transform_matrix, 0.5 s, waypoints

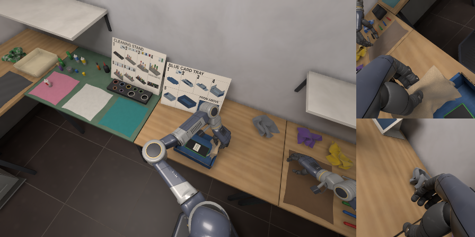R 517 -185 145, 16 13 -98, 76 61 21, 40, tips 15 20 124, 21 74 125, 4 74 125, -12 75 122, -27 76 109. L 458 223 180, -1 0 -100, 24 97 0, 0, tips 16 -44 122, 21 -59 125, 4 -58 125, -13 -54 122, -28 -57 109. Base. Camera 61 334 1004, 48 15 -86, 37 -93 5
right matrix: -0.624 0.764 0.163 0.517 0.781 0.611 0.126 -0.185 -0.004 0.206 -0.978 0.145; gripper: 0.040; thumb: 0.015 0.020 0.124; index: 0.021 0.074 0.125; middle: 0.004 0.074 0.125; ring: -0.012 0.075 0.122; little: -0.027 0.076 0.109
left matrix: -0.970 0.242 -0.006 0.458 0.242 0.970 -0.003 0.223 0.005 -0.004 -1.000 0.180; gripper: 0.000; thumb: 0.016 -0.044 0.122; index: 0.021 -0.059 0.125; middle: 0.004 -0.058 0.125; ring: -0.013 -0.054 0.122; little: -0.028 -0.057 0.109
base: 0.000 0.000 0.000

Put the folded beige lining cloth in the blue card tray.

right matrix: -0.624 0.764 0.163 0.517 0.781 0.611 0.127 -0.185 -0.003 0.207 -0.978 0.145; ring: -0.012 0.074 0.122
left matrix: -0.950 0.313 -0.015 0.460 0.314 0.949 -0.017 0.255 0.009 -0.020 -1.000 0.116; thumb: 0.017 -0.054 0.117; index: 0.020 -0.050 0.122; middle: 0.004 -0.053 0.123
